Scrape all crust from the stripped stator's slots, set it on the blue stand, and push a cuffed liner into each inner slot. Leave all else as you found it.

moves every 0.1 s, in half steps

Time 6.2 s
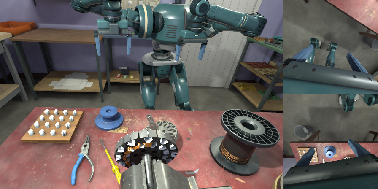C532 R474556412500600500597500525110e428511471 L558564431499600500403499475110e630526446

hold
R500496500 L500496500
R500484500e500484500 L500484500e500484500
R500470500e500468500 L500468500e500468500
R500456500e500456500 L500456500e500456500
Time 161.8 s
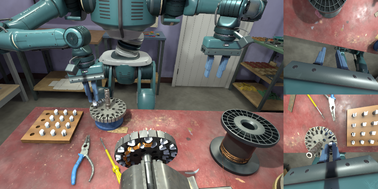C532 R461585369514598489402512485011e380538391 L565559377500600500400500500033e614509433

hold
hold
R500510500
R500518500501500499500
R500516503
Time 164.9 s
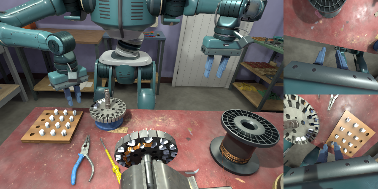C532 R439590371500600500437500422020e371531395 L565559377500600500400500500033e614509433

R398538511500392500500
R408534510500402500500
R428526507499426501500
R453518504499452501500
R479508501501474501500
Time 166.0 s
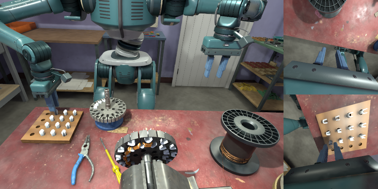C532 R421598373500600500502500400020e358526410 L565559377500600500400500500033e614509433

R503524500
R501516501
hold
hold
R500500500500500500492
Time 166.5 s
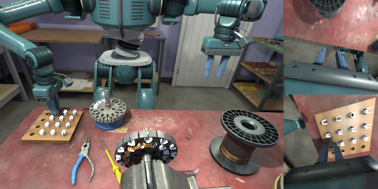C532 R421602373500600500501500400020e359527409 L565559377500600500400500500033e614509433

hold
R500500500500500500493
R500500500500500500495
hold
hold
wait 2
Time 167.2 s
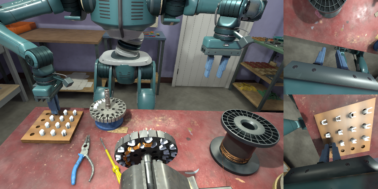C532 R421602373500600500501500400011e359527409 L565559377500600500400500500033e614509433

R504474499500504500500
R517448497500512497500
R558438490503542494500
R600442485507574490500
R626446479507592487500
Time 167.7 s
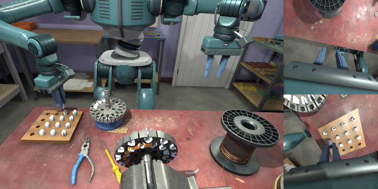C532 R433590371504600502472503404011e363527403 L565559377500600500400500500033e614509433

R629452476504596484500e571518429
R626466473501594484500
R613486472500582486500
R572504482499552490500
R531512492499524493500
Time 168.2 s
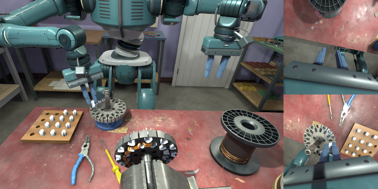C532 R462584364516599496416511447011e381533388 L565559377500600500400500500033e614509433

R506510497
R500506500500502500500
hold
hold
R499510501
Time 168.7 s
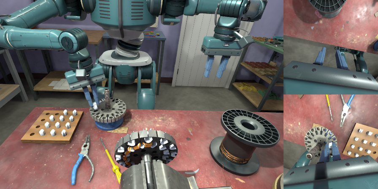C532 R462585364517599496414512450011e381534388 L565559377500600500400500500033e614509433

R499518501501498499500
R497516503
R497506503
R496502501501500504500
R497502500504500510500
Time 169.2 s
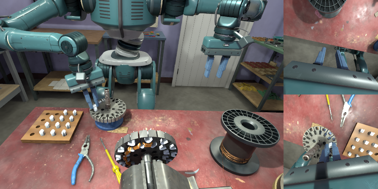C532 R462588364517599496415512449011e381535389 L565559377500600500400500500033e614509433

R501504499506500517500
R504506499504500524500
R504506499501500518500
R501502499
hold
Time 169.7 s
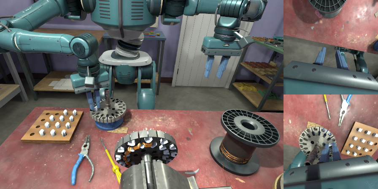C532 R463589364503600499414502449011e388534384 L565559377500600500400500500033e614509433

hold
R500506500503500503500
R503514500503500506500
R503520500
R500518500
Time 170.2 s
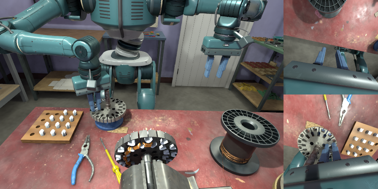C532 R463591364500600500414501449011e390535383 L565559377500600500400500500033e614509433

hold
R500504500500500500510
R500502500500500500509
hold
hold
hold
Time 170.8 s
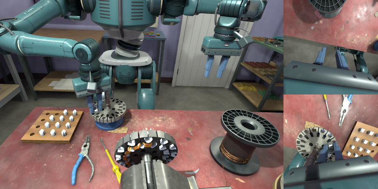C532 R463592364501600500414501449020e390536384 L565559377500600500400500500033e614509433

hold
R484478499500490500500
R465460498500476500500
R431472498500452500500
R401500500500430500500
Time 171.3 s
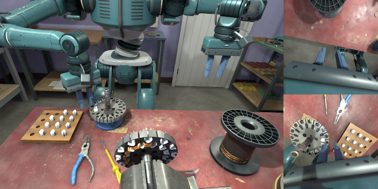C532 R452588364501600500429501429020e383531386 L565559377500600500400500500033e614509433

R385524498500418500500
R388534498500416500500
R397536498500420503500
R405534498499428501500
R428526498500446500500
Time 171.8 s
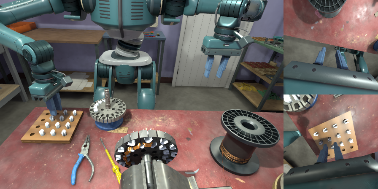C532 R425596364500600500491500400020e363526402 L565559377500600500400500500033e614509433

R453516498500466500500
R480508500500484500500
hold
R500500500
hold
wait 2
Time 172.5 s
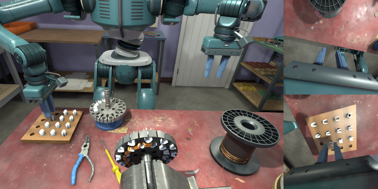C532 R421597364500600500502500400020e360525406 L565559377500600500400500500033e614509433

R500514500
R500526500
R501526501500498500500
R500514500
R500506500
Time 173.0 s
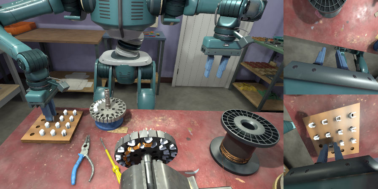C532 R421602364500600500502500400020e361527405 L565559377500600500400500500033e614509433

hold
hold
R500500500500500500492
hold
hold
R500500500500500500495
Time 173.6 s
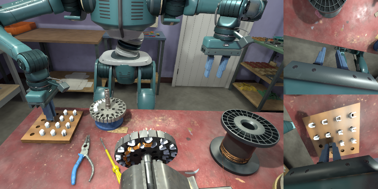C532 R421602364500600500502500400012e361527405 L565559377500600500400500500033e614509433

hold
hold
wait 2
R500478500
R508456500500504500500e499480493
R541448499503520497500e514486475
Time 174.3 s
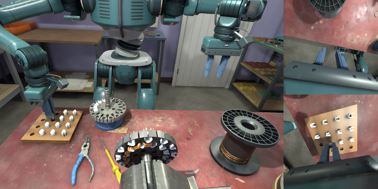C532 R422598364500600500501500400011e361525405 L565559377500600500400500500033e614509433

R579450497507536493500e535498453
R603452496509546492500
R610454497507548490500
R613460495506550489500
R613468492504550487500
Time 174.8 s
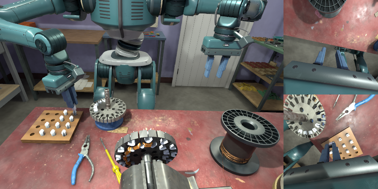C532 R447585363509600504463507407011e373526391 L565559377500600500400500500033e614509433

R605486492504544487500
R589500490503538489500
R552510493500524494500
R520512497
hold
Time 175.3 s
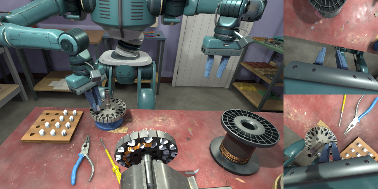C532 R465585361516599502440512421011e385531384 L565559377500600500400500500033e614509433

hold
hold
hold
R499510501501500499500
R499518501
R496516501500502497500
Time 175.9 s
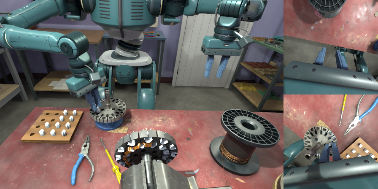C532 R465587361517598503440513421011e385532385 L565559377500600500400500500033e614509433

hold
R497502500501500504500
R499504499503500511500
R501506499499500518500
R503506500496500524500
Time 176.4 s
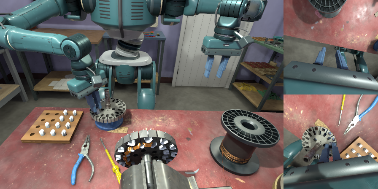C532 R465588361512599502439509421011e387531383 L565559377500600500400500500033e614509433

R503504500496500518500
hold
hold
hold
R500506500500500503500
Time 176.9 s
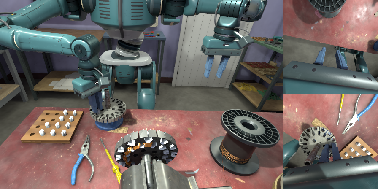C532 R465589361504600501439503421011e391531381 L565559377500600500400500500033e614509433

R503514500500500506500
R501518501
R500518500
hold
R500504500500500500510
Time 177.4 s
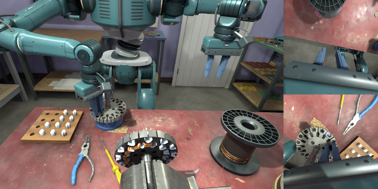C532 R466592361501600501439501421011e393532381 L565559377500600500400500500033e614509433

R500502500500500500509
hold
hold
hold
hold
R484478499500492500500
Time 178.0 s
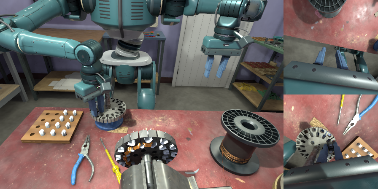C532 R465592361501600501439501421020e393532381 L565559377500600500400500500033e614509433

R463460494500482500500
R425470487499468501500
R395498486500456500500
R381522483500450500500
R381534483500448500500
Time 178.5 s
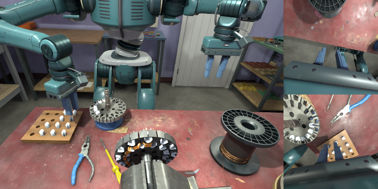C532 R442590358501600500470501405020e376527389 L565559377500600500400500500033e614509433

R388538484499450501500
R395536486499454501500
R422526490500464500500e466488534
R451516493501476501500e480490520
R477506494e493496507
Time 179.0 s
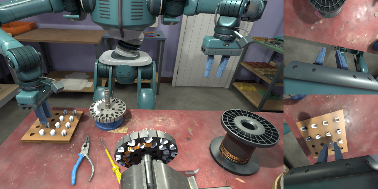C532 R421597355500600500502500400020e364524400 L565559377500600500400500500033e614509433

Re497500503
hold
hold
R501514501
R503526500
R500526500
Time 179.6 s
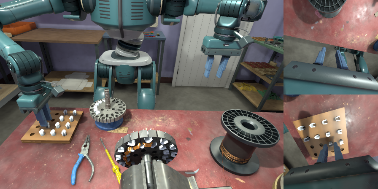C532 R421601355500600501501501400020e364525400 L565559377500600500400500500033e614509433

R500514500
R501506501
hold
hold
R500500500499498499492
hold
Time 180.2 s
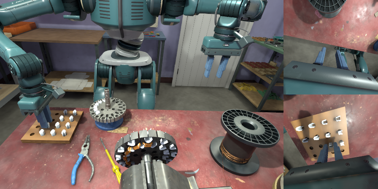C532 R421602355500600500502500400015e365526400 L565559377500600500400500500033e614509433

R499500499500500500494
R499500499500502500495
R500500500
R500500500500500500500
R500500500
hold
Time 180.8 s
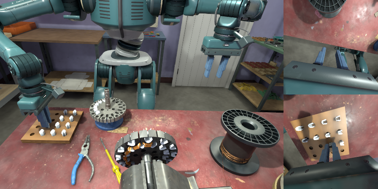C532 R421602355500600500502500400011e365526400 L565559377500600500400500500033e614509433

hold
R503478500
R511454503500502500500
R548446506503508497500
R586450510508514494500
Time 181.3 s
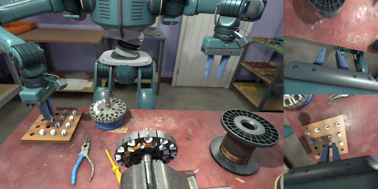C532 R428593356502600501498501400011e365524399 L565559377500600500400500500033e614509433

R609454513509518492500
R615456513509520492500e558498445
R619460512507522490500
R620468510509522489500
R612486507507520490500
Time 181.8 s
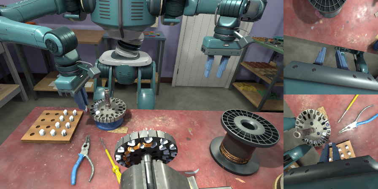C532 R458583358511599508480510403011e381525385 L565559377500600500400500500033e614509433

R596500503506516492500
R561510502
R524512501500504497500
R503510500
hold
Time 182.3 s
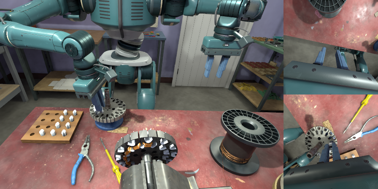C532 R469585359515599508474512404011e391528380 L565559377500600500400500500033e614509433

hold
hold
R497510500501500499500
R497520500500502497500
R496516501500502497500
R496506501
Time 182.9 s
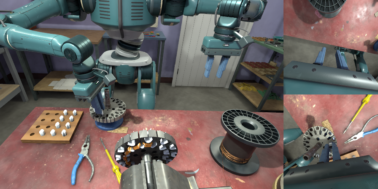C532 R469588359516598509473513404011e390529381 L565559377500600500400500500033e614509433

R496502499500500506500
R499504496499500510500
R501504499491500517500
R503504500486500520500
R501504501490502516500
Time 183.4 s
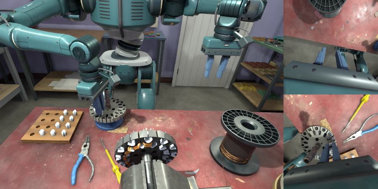C532 R469588359506600503472505404011e394528379 L565559377500600500400500500033e614509433

R500502500496500507500
R500500500499500501500
hold
hold
R500508500499500501500
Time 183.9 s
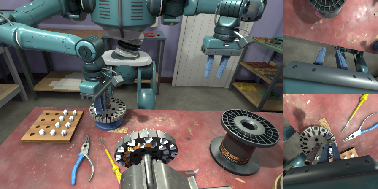C532 R469589359503600502472502404011e395528378 L565559377500600500400500500033e614509433

R501514501499500504500
R501518501499500504500
R500518500
R500512500
R500504500500500500510
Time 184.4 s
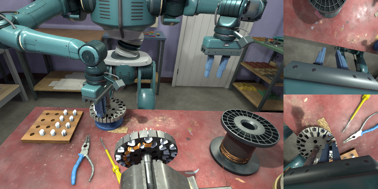C532 R469592359501600500472501404011e396529378 L565559377500600500400500500033e614509433

R500504500500500500509
hold
hold
hold
hold
R480478494500496500500
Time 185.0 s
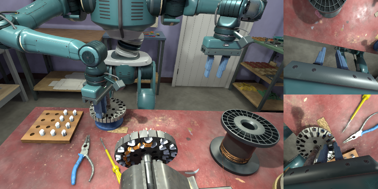C532 R469592359501600500472501404020e396529378 L565559377500600500400500500033e614509433

R455460489500492500500
R418470477500486500500
R387500469500480500500
R374522464500478500500
R376532466501476501500
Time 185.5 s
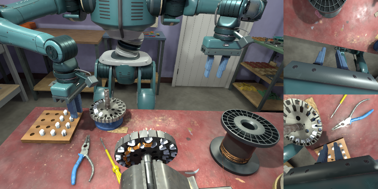C532 R447589353501600500485500401020e379525386 L565559377500600500400500500033e614509433

R380536467500478503500
R387536469499480501500
R415526477499484501500
R446516486500490500500e480490517
R476508493
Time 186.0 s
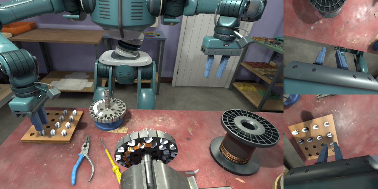C532 R422597346500600500501500400020e368523395 L565559377500600500400500500033e614509433

R493502496499498501500
hold
hold
R500514500
R501526499
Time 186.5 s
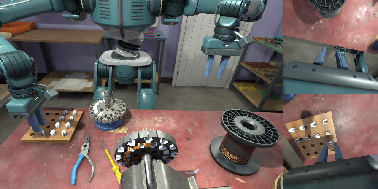C532 R421598346500600500502500400020e368523395 L565559377500600500400500500033e614509433

R501526501
R501516501
R500508500
hold
hold
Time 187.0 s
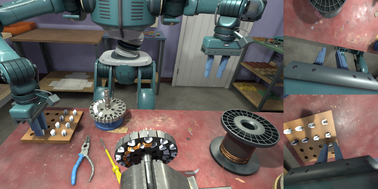C532 R421602346500600500502500400020e369525395 L565559377500600500400500500033e614509433

R500500500500500500492
hold
hold
R500498500500500500495
hold
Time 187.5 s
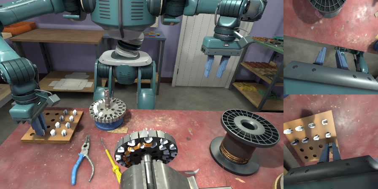C532 R421602346500600500502500400011e369525395 L565559377500600500400500500033e614509433

hold
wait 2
R503476500
R514452503501500499500
R554444514504498496500
R596450526507496493500
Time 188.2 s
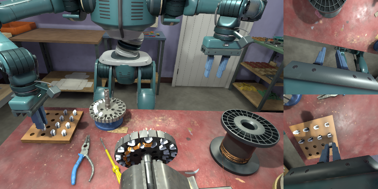C532 R426594347501600501502501400011e369523394 L565559377500600500400500500033e614509433

R619454531510494493500
R623456533510494493500
R626462533509494492500
R626468530509494492500
R619486526510494493500
